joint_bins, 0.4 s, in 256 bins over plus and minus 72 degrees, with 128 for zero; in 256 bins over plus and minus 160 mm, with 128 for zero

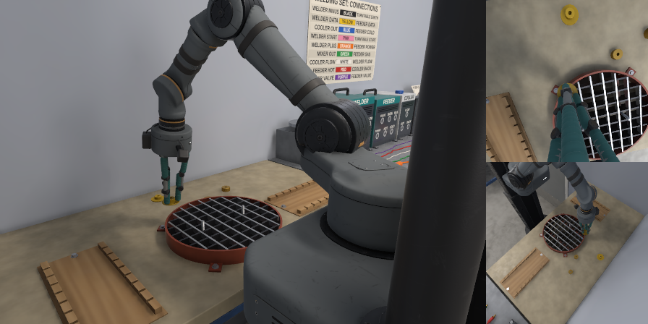R joints 31 -45 39 98 -14 40 -23, 628 9 88, 17 0 -98, 49 -87 9, 23. Torso joints 792. Base. Camera -121 408 440, 71 -63 -30, -67 -75 -1

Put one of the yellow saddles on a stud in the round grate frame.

144 105 111 164 128 107 147 1 128 128 128 128
